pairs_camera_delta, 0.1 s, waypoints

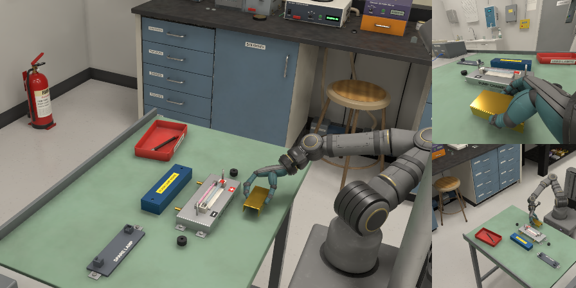R 116 150 1363, -33 91 -26, -92 -24 32, 42, tips 13 11 105, 17 65 105, 4 66 105. Base. Camera 842, 5 -86 -50

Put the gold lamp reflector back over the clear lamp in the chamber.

position x=-12 y=-36 z=-22 rotation rx=-0.1 ry=-0.1 rz=+0.0 grip=-15 thumb thumb_x=+1 thumb_y=+19 thumb_z=-4 index index_x=+0 index_y=-13 index_z=-2 middle middle_x=+0 middle_y=-7 middle_z=-1 | base forward=+0 left=+0 turn_left=+0.0
